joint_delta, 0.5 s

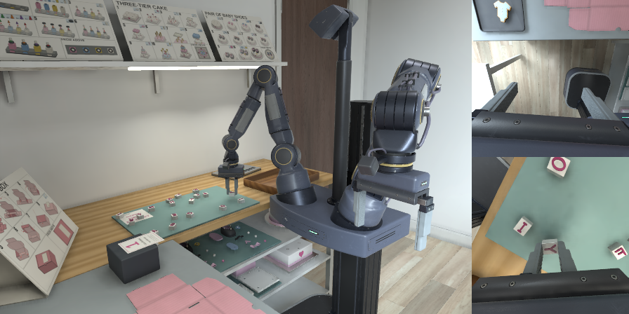R joints 52 1 5 136 -27 31 -72, 212 -392 846, 0 -1 -100, 74 -68 0, 25. L joints 21 14 -3 76 -18 82 -23, 422 463 1051, 0 0 -100, 0 -100 0, 110. Torso joints 468. Base. Camera 965 773 1339, -54 -81 -23, -82 56 -4

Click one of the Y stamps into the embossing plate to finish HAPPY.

R562465389391636590261475 B500500500
